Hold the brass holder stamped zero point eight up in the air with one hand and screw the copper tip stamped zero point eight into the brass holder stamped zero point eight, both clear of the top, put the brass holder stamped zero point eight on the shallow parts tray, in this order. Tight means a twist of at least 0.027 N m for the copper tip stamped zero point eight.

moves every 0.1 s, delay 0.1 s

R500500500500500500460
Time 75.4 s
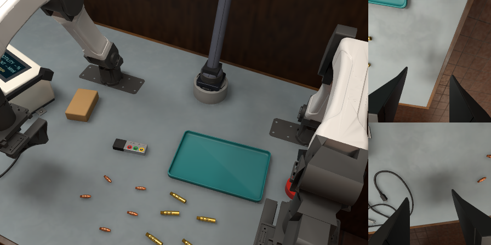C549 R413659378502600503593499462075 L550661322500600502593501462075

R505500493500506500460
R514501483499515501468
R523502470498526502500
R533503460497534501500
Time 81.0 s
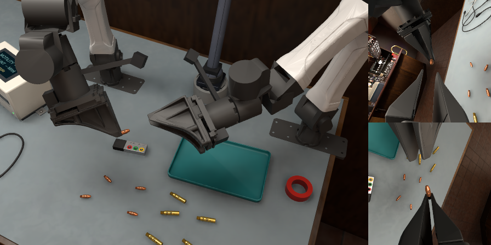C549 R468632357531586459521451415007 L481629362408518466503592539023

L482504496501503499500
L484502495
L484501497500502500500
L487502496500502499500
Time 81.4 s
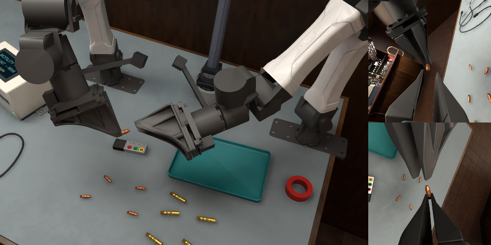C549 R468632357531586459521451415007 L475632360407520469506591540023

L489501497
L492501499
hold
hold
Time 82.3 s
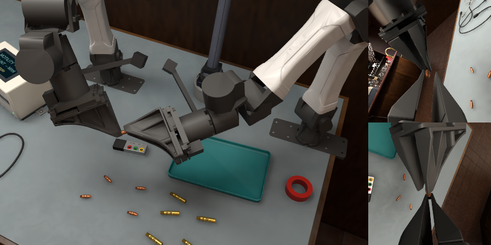C549 R468632357531586459521451415007 L470632358407521470507591541019

hold
hold
L500499498
L499499499500500500500
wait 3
L500500497
L500501495
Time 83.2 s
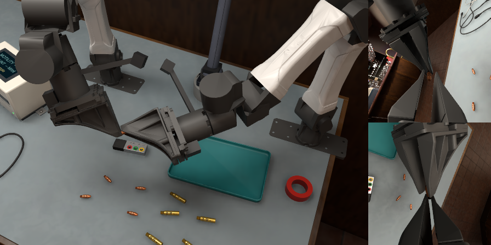C549 R468632357531586459521451415007 L470632358407520470507591540019

hold
hold
hold
L499498498499500501481
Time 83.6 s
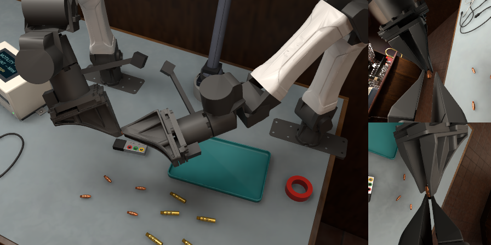C549 R468632357531586459521451415007 L470632357407520470507591541019

hold
L499499499
hold
L500499498500500500500
hold
L499499499
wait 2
R500498501499499500520
hold
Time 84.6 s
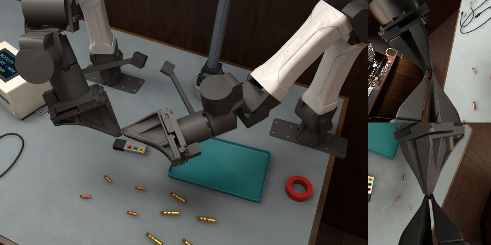C549 R468632357531586459521451415007 L470632357407520470507591540006

hold
hold
R494497499500500500504 L503498500
R481494497 L509495501
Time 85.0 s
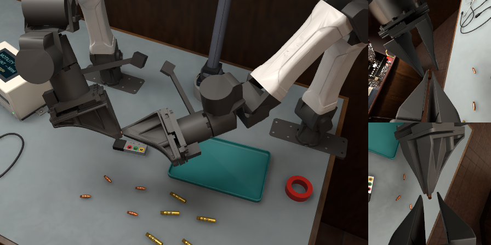C549 R468632357531586459522451415027 L470632357407520470507591540006

R482500489504502498500 L517491504
R498516478513506496500 L525489506
R520532474520508496500 L529489508
R531541475522509497500 L530491509
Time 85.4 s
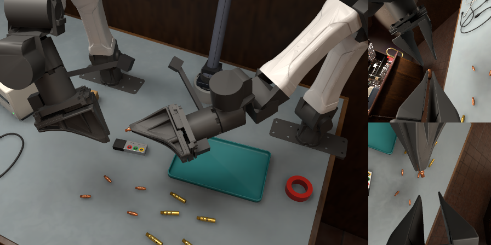C549 R464633353532587463518456412031 L475629358407520470507591540006

R538542482520509499500 L530494510
R541542485518509501500 L530497511
R540543489516508502500 L529499511
R538548492515508503500 L526500511
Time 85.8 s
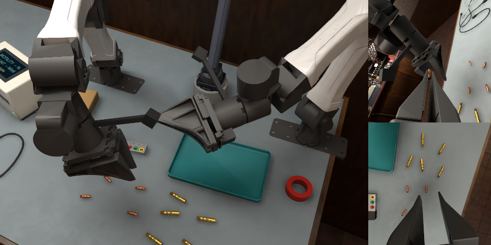C549 R477649344531594484505482402031 L487626361407520470506591540006

R530550497513506504500 L521501509
R521548499509504503500 L515502507
R512540499505502502500 L510502505
R505530501
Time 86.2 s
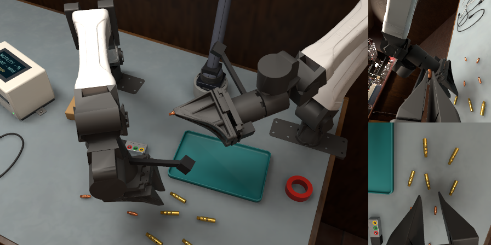C549 R489667342527596498497498400031 L495626364407520470506591540006

R501520501
R500512502
hold
hold
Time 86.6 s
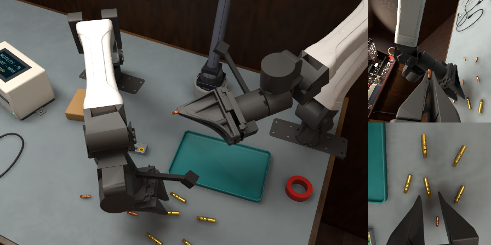C549 R491674342527596499497500400031 L496626365407520470506591540006

hold
R501512502500500500495
R502520503500499500500
R502522504501499500500
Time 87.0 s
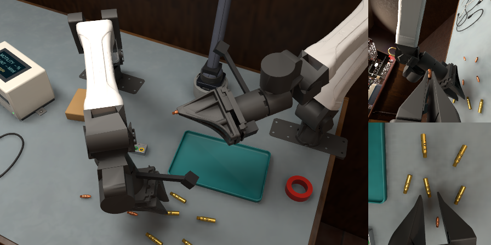C549 R491676342527596499497499400026 L496626365407520470506591540006

R502518502
R502515501500499499500
R502514502
hold
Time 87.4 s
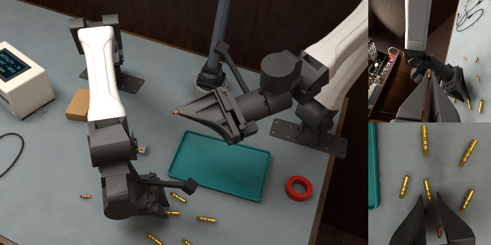C549 R491683343527596499498500400026 L496626365407520470506591540006

R500506502501499500500
hold
hold
R502505502501499500475 L497502499500500500500
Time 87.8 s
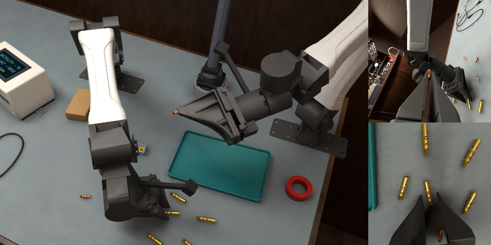C549 R491684343527596499498499400026 L496626365407520470506591540006

R501502502 L492503497
R501490500 L486505494501498501500
R500475496 L481504494502498501500
R494459491498498498500 L479501494502498502500
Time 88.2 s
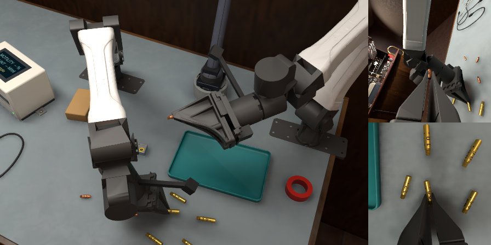C549 R491681344527596500499501400008 L492628364407520469506591542006

R486451489495495496500 L478500493
R471453484492493494500 L479500493501498502500
R459458481489492492500 L479501493501498502500
R451464480487491492500 L478502493501498503500
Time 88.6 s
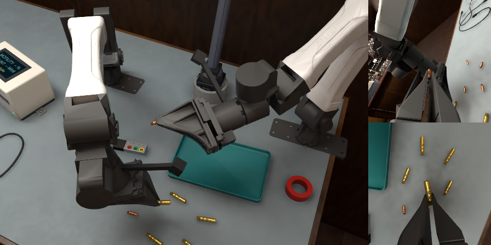C549 R483663338533594494505492400008 L484629361408520467504590544006

R448468483485491493500 L477502493501498503500
R445472486483490494500 L478502493502498502500
R443474489482490495500 L479501493502498502500
R442474493481491496500 L480501493501498502500
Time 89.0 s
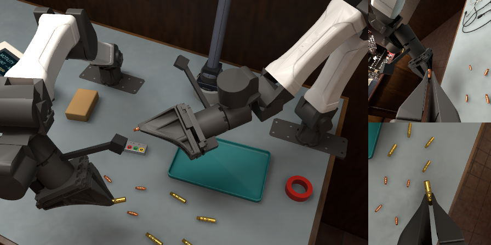C549 R462651332542588479516470406008 L476631359408519465501589546006

R443473498481491497500 L482501494501498502500
R450470509481491498500 L487500496
R462466518482491499500 L491499497
R494470529491493497500 L494498498
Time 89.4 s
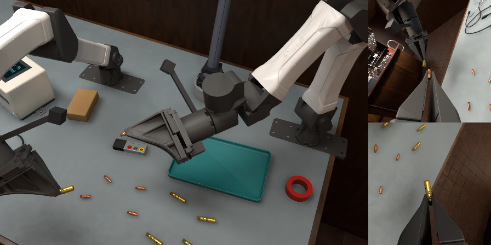C549 R441641333548580463526447419008 L471632357409519464499588547006

R525477535500497496500
R543486539506498495500
R540493536508499496500
R527498527506500497500
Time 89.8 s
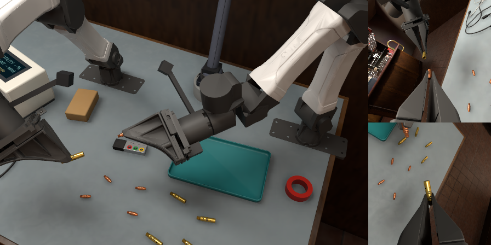C549 R450634346553577466527446420008 L470633357409519464499588547006

R518500520505500498500
R510500511
hold
hold
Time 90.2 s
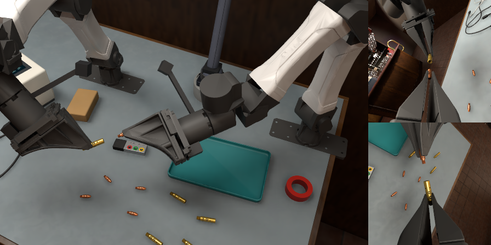C549 R456635352555578471526450417008 L470633357409519464499588547006

hold
L494498500
L489499500501499500500
L488499499501500499500
L490499498
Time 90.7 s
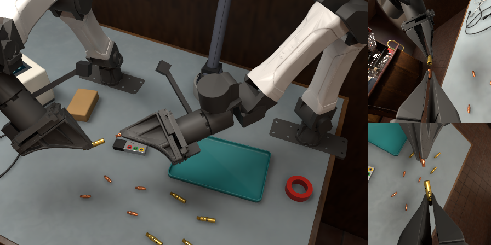C549 R456635352555578471526451417008 L468633357409519464499588548006

L492500498500500499500
L493501498
hold
hold
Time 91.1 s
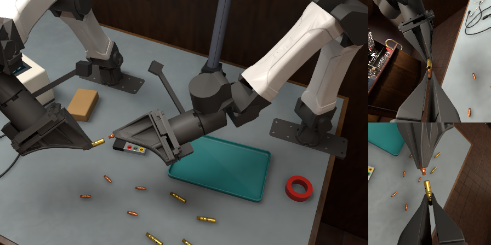C549 R456635352555578471526451417008 L465633356409521464501588548006

hold
L496500499
L494501498
L493501497
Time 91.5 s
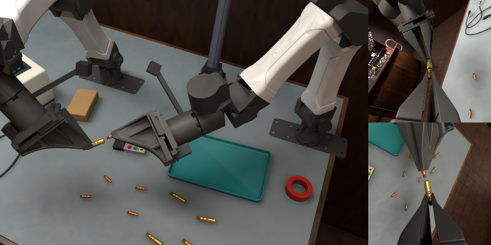C549 R456635352555578471526451417008 L464633356409521464501588548006

L494501498
L494500499
R501497501
hold
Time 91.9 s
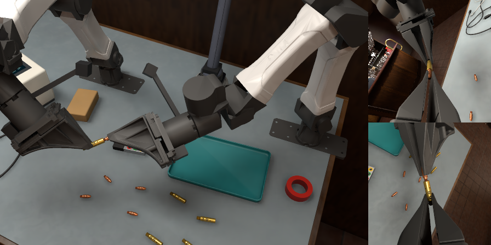C549 R456635352555578471526451417008 L463634355409521464501588548006

L497500500
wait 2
L497500499477505491500
L497500499455510482500
R503496501499500500500 L496501501443513477500
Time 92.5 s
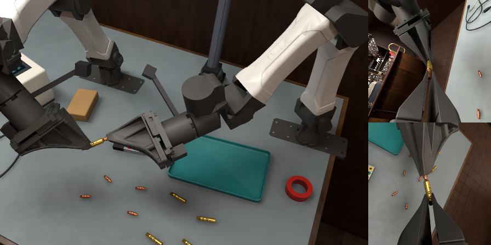C549 R455635352555579471526451417008 L462634354409520464509595531006

R505496501 L498501501441514477500
L499500499440514476500
L500500499441513476500
L500500500441513476500
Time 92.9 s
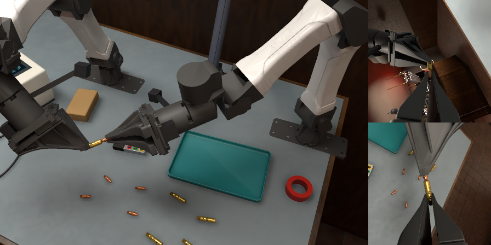C549 R455635352554579470526451417008 L462634354408519465535579450006

L500500500441513477500
L500500500441513476500
L500500500441512476500
L500500500441513476500
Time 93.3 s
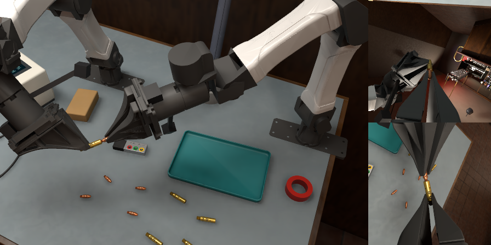C549 R455635352554579470526451417008 L462634354408519466535504407006

L500500500441513476500
L500500500441513476500
L500500500440513476500
L500501500440513477500
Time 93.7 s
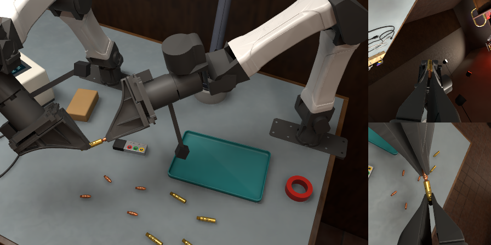C549 R455635352555578470525450417008 L462633354408520467508427432006

L499501500440513477500
L499501500440513476500
L499500500444512477500
L500500501463508485500
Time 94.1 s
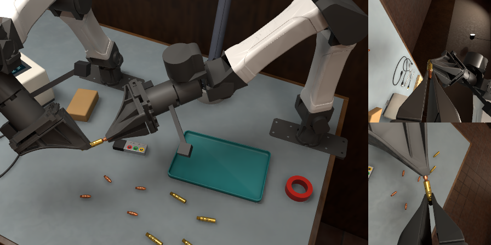C549 R455635352555578470525450417008 L462633354408522466474404508006

L499501503484504494524
hold
L499501501
hold
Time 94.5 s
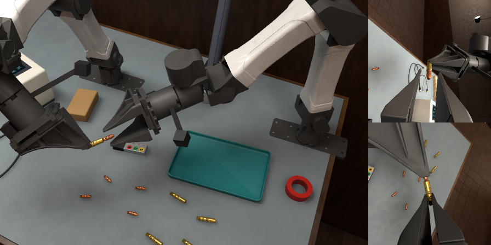C549 R455635352555578470525451417008 L462633354408522466467411531030

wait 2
L501503500522495509500
L503504500544490519500
L502502501557486523500
L501497502558486523500
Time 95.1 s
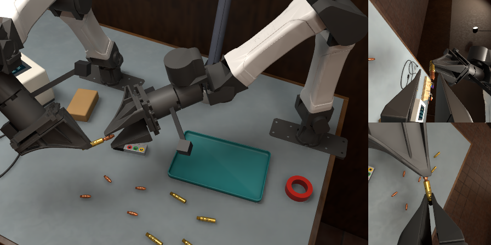C549 R455635352555578470525451417008 L462635354408521466477403502030

L500494502559487524500
L500494502559487525500
L500495500559486524500
L500496500560486524500
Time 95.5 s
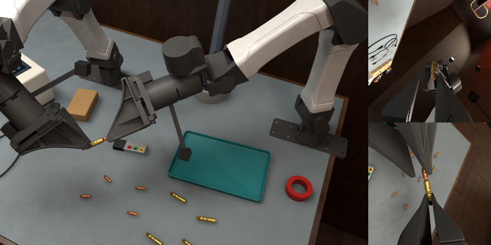C549 R455635352555578470525451417008 L463635355408521466510430429030

L500496500560487524500
L501496500559487523500
L501495500559487523500
L500494501559487524500
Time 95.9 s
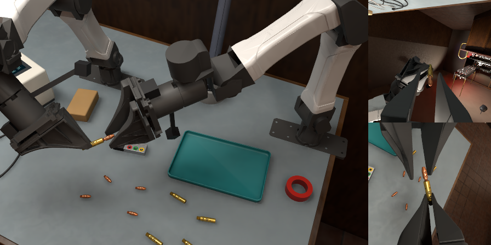C549 R455635352555578471525451417008 L463636355408521466537511408030

L501495501559487524500
L501497501560487524500
L501499500559487523500
L501501500560487523500
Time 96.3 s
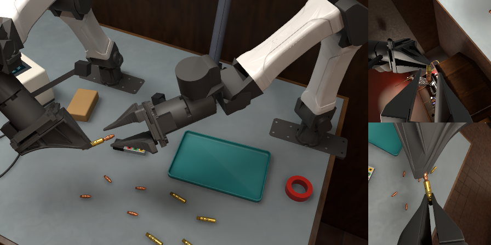C549 R455635352555578471525451417008 L463634355408520466534583456030

L501503499560487522500
L500503499557488521500
L500502499537492514500
L501502498516496506500
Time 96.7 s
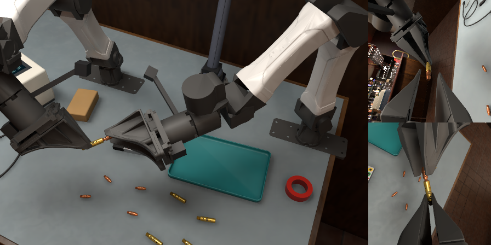C549 R455635352555578471525451417008 L462634355408520466507593536030

hold
hold
L499503500
L499503499500500500477
L498503501
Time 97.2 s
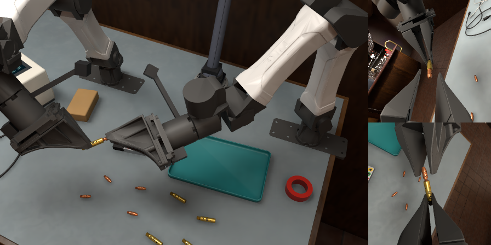C549 R455635352555578471525451417008 L463633354408520465501587548030

hold
hold
L500502500496501498500
L499502500477505491497
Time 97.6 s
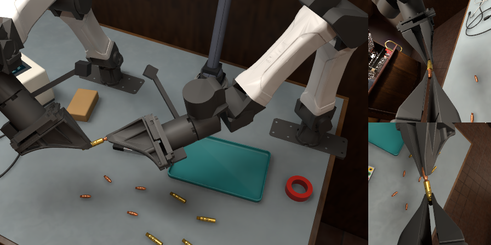C549 R455635352555578471526451417008 L463634354408520465501588548007

L499503502456510483500
L499502502444513477500
L500502502441514475500
L501502500441513476500
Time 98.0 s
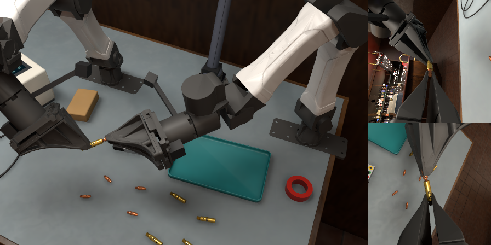C549 R455635352554579471526451417008 L462634354408519465520598500006

L501503500441513476500
L501503500441512476500
L501503500441512475500
L501503500441512475500
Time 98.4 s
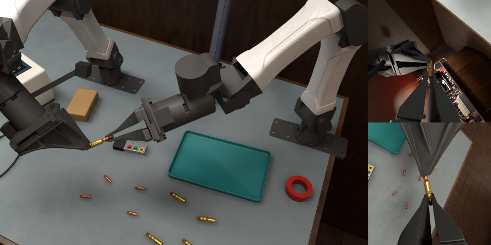C549 R455635352554579471526451417008 L462633354408518466538556426006

L501503500440512475500
L501503500440512475500
L502503500440512475500
L502503499441512476500
